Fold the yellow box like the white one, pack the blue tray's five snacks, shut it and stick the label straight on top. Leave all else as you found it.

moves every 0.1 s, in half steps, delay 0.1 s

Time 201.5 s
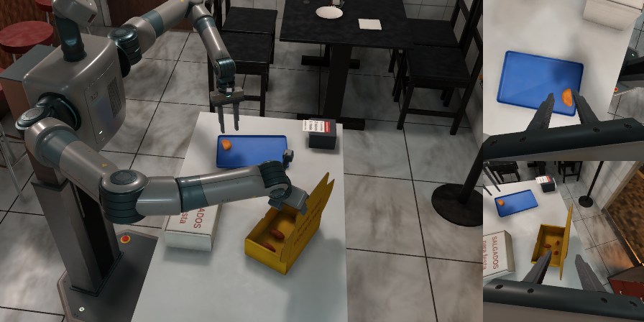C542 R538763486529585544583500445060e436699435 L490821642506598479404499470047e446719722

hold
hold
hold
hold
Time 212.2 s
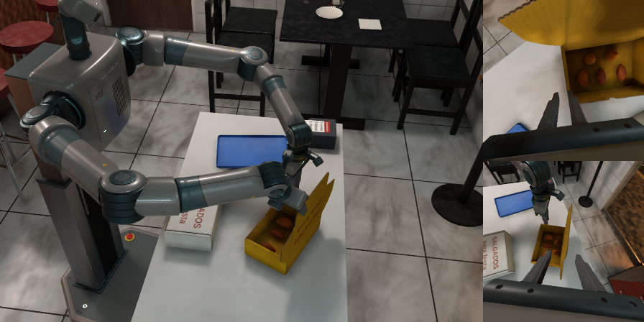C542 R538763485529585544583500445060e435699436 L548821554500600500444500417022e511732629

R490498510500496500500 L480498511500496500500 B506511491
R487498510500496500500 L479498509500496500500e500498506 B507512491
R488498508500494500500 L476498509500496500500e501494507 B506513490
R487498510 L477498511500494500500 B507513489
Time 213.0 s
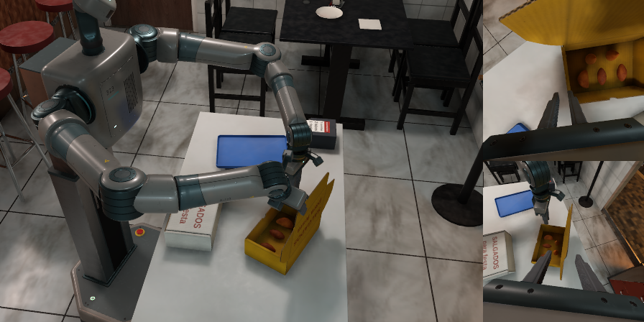C542 R538763486529585545583500445060e434699438 L548822555500600500444500417022e522730633

R486498511500494500500 L473498512500494500500 B508515487
R486496511500494500500 L471498513500494500500 B509516487
R484498509500494500500 L469498510500494500500 B509516487
R487498510500494500500 L470498512500494500500 B509516487
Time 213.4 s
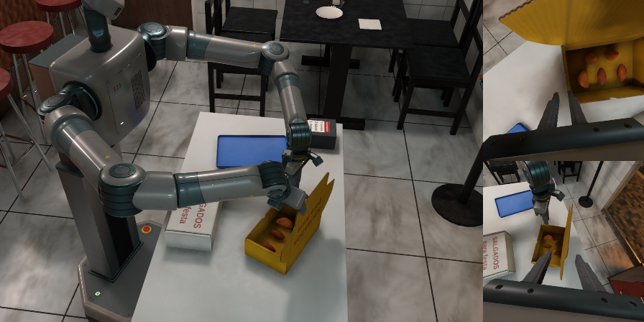C542 R538763486529585545583500444060e434698441 L548821555501600500444500417022e531730635

R487500510500494500500 L471500513500494500500 B509516487
R484498509500494500500 L470498512500494500500 B509516487
R486498511500494500500 L471498513501494501500 B508516487
R486498511500494500500 L471498511501494501500 B508516488
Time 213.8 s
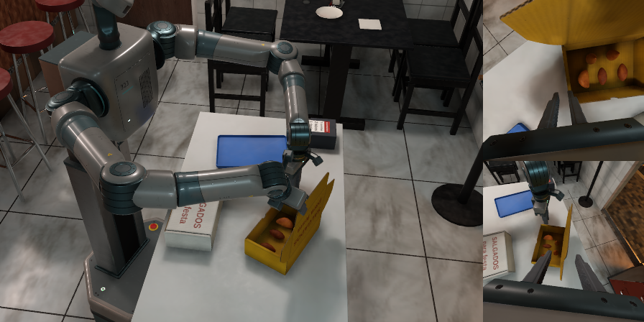C542 R538763486529585544583500444060e434699443 L548822555500600500444500417022e538730637

R484496509500494500500 L471498511500494500500 B508516488
R486498511500494500500 L473498512500494500500 B509515488
R487498510500494500500 L473498512499494501500 B508515487
R486498508500494500500 L474498511 B508514488
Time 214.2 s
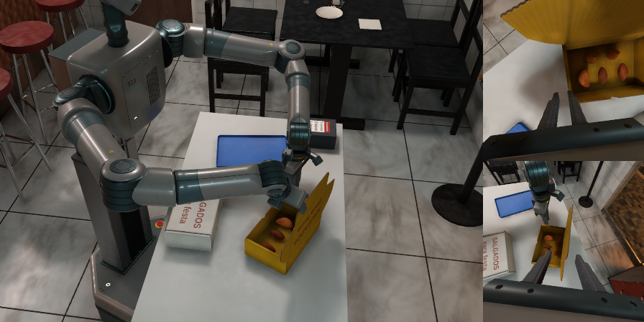C542 R538763486529585544583500444060e433699445 L548822556500600500444500417022e546731638

R486498508500494500500 L473498509500494500500 B507514489
R487496510500494500500 L473498509 B508513490
R488498508500494500500 L476498509500494500500 B507513490
R488498508 L479500509e500500500 B507512490
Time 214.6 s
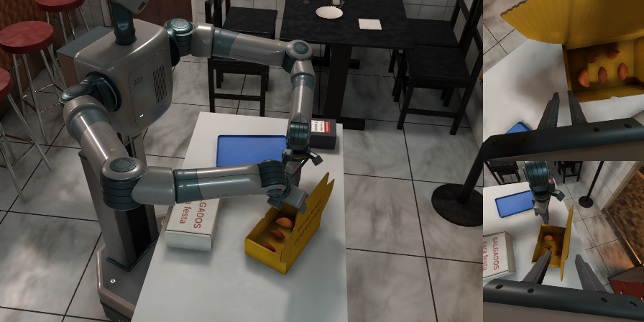C542 R538763487529585545583500445060e433699447 L548821556500600500444500417022e551731638

R490500507500496500500 L480498508500496500500e500498500 B506511490
R488498508500496500500 L480498508500496500500e500498497 B506510491
R490498507500496500500 L481496507500496500500 B505510492
R490498507500496500500 L483498508500496500500 B504509493
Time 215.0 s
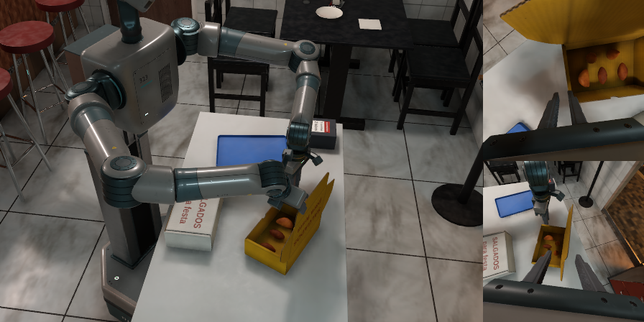C542 R538763487529585545583501445060e433699448 L548822555500600500444500417022e558730637

R493498507 L486498508 B504508494
R491498505 L486498508500498500500 B504507495
R493498504500498500500 L487498504500498500500 B503506496
R494498503 L490498504 B502504496
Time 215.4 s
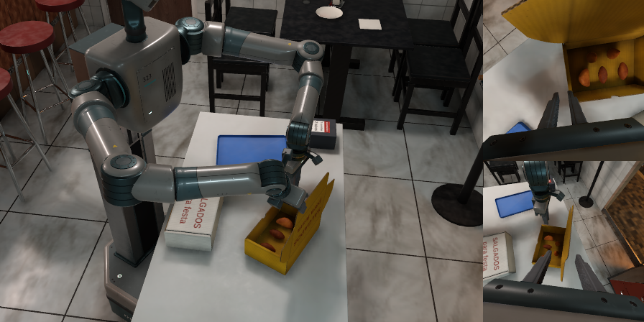C542 R538763487529585545583501444060e433699449 L548822556500600500444500417022e561730637

R494498503500498500500 L491498503500498500500 B502503497
B502503497
R496498501 L496498501
L497500503
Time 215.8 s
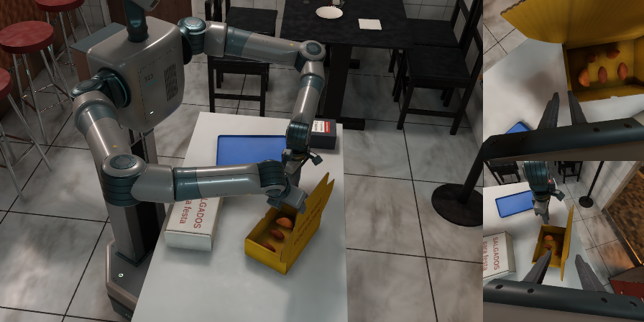C542 R538763487529585545583501445060e433699450 L548821556500600500444500417022e562731637

hold
hold
hold
hold
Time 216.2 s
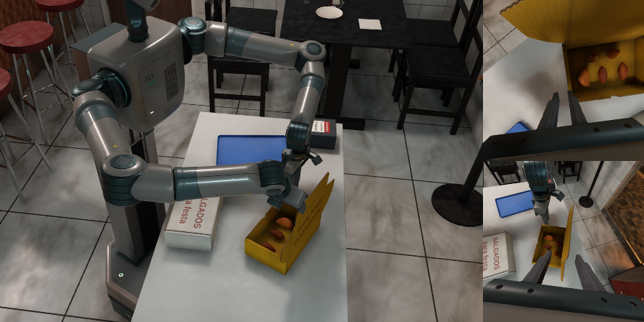C542 R538763487529585545583501445060e433699450 L548822556500600500444500417022e562731637

R510508507500500500485 L499512496
R521520516 L499524490500498500500
R533534524501500501500 L499530490
R540542528 L500528494
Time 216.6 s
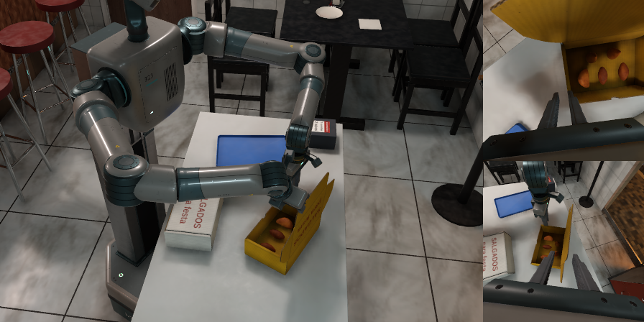C542 R541766488529585545583501445045e436701451 L548825555500600500445500416022e562733635

R537550531500498503500 L499520501
R532554533500498503500 L498518504
R523552530e545528521 L498518504
R518546525501500501475e532522516
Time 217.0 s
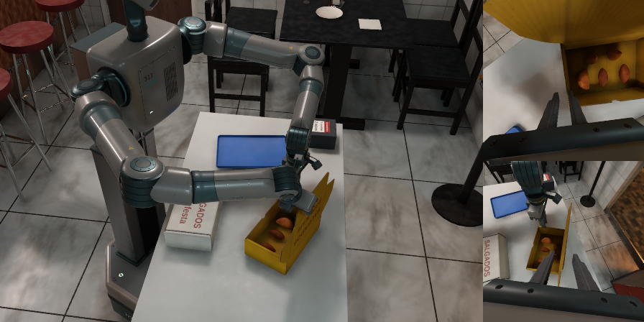C542 R546775494527585546584503446045e444707455 L548826554500600499445499416022e562734635

R509528516e521512511
R504514507e511508506
Re506504503
R499498501500500500480
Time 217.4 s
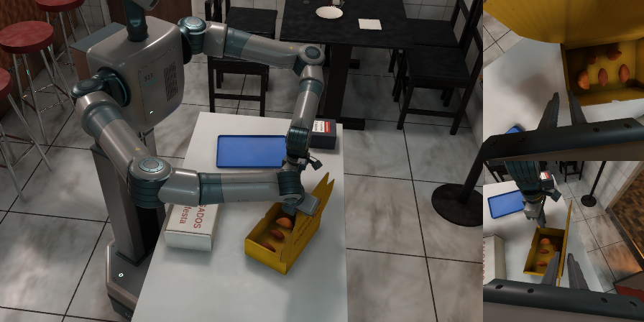C542 R548779496527585546584503445020e446708456 L548826554500600499445499416022e562734635

hold
R499498501499500499500
R497498503492500488500
R493500504482500475500
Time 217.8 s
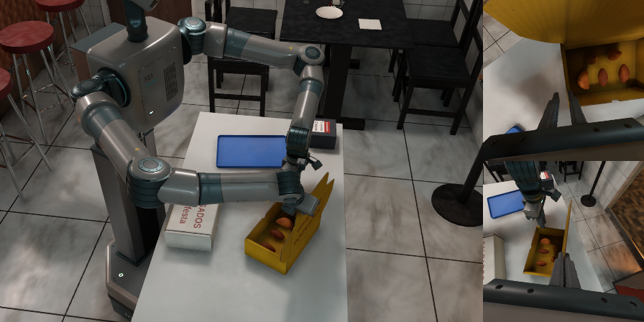C542 R548779496527585546584503445002e446708456 L548826554500600499445499416022e562734635

R489502505473500460500
R487504507466500450500
R490504507467500451500e444456479
R493506504470498457500e466456491
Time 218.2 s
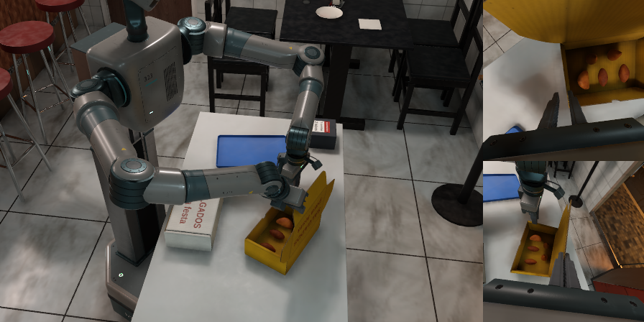C542 R546779497547582532581475446002e437704451 L548826554500600499445499416022e562734635

R494506503476498463500e473472492
R496508504476498465500e474518487
R497510503477498464500e461572476
R500510503476498463500e457616475 Le497510494
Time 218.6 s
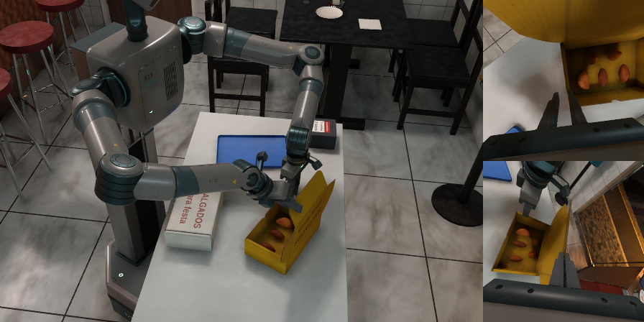C542 R545780498566572520571447453002e429703448 L548826554500600499445499416022e562734635

R503512500474498461500e455640479 Le497510494
R506516497473498457500 L498518504
R511518495469500452500
R514520492466500450500
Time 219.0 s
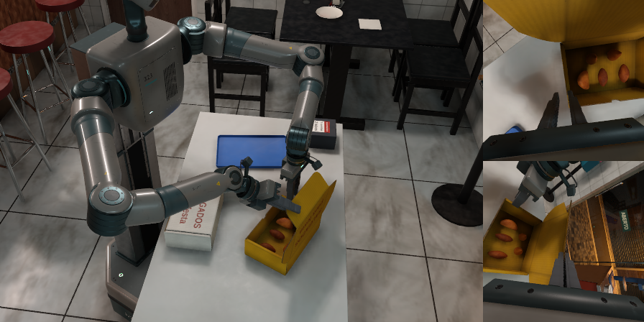C542 R545782498583555509554424464002e420727445 L548826554500600499445499416022e562734635

R516522491466500450500
R519524488469500455500
R519522488473500460500
R517520489478500471500
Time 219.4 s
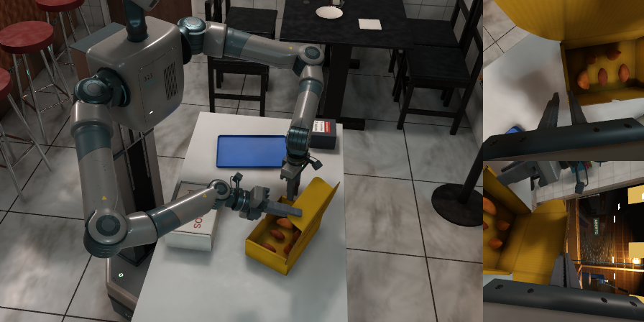C542 R547785496596530502529406480002e413751449 L548826554500600499445499416022e562734635

R513516490485502481500
R510512493492502491500
hold
R500500500507502510500
